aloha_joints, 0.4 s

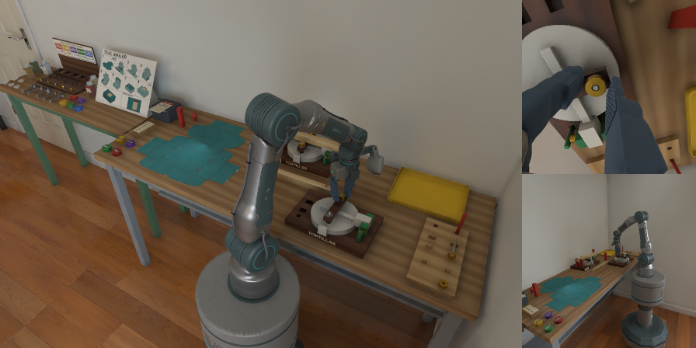R joints 12 6 119 -1 51 108, 446 -96 102, 5 -3 -100, 87 -50 5, 33. Torso joints 62. Base. Camera -508 -497 987, 60 50 -62, 63 -78 -2
[0.215, 0.111, 2.080, -0.024, 0.897, 1.890, 0.37, 0.062, 0.000, 0.000, 0.000]

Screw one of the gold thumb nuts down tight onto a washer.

[0.212, 0.104, 2.088, 0.026, 0.892, 1.111, 0.37, 0.062, 0.000, 0.000, 0.000]
